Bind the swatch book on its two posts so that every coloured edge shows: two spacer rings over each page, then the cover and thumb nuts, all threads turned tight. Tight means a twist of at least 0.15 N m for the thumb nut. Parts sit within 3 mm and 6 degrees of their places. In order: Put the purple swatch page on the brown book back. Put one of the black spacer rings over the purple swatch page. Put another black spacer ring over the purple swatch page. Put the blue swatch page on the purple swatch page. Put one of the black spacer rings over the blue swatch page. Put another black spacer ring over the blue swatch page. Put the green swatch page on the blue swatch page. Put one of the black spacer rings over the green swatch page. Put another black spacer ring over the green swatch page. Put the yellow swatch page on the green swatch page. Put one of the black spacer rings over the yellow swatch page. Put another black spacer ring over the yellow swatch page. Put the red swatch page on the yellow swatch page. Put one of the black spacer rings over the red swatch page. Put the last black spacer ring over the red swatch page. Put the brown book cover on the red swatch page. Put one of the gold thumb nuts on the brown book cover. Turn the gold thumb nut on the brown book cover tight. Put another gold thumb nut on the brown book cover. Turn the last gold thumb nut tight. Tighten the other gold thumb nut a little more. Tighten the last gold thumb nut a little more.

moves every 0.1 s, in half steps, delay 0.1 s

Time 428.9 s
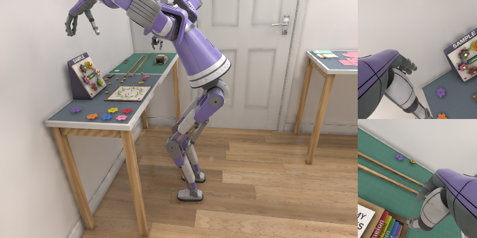C529 R451611762497600496404498528021t515521624i516572625m506544574r490540566e527528718 L397541532500600500598500483096t515512623i521394624m504394625r487393622e471518478

R419508524498540502500
R416508514498540502500
R413508503498538502500e442516512
R414508495498536502500e454546513
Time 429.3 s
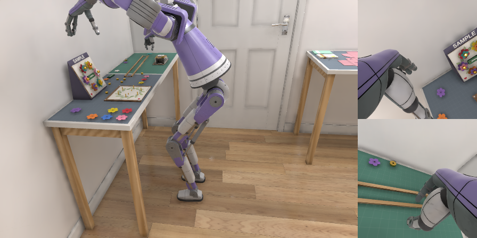C529 R436613766496600495414499551021t515521624i516572625m506544574r490540566e513529721 L397541532500600500598500483096t515512623i521394624m504394625r487393622e471518478

R412508495500538502500e475598511 Le500500500
R418506498500540502500e478656502
R419504502500542502500e453672485
R410504495500542504500
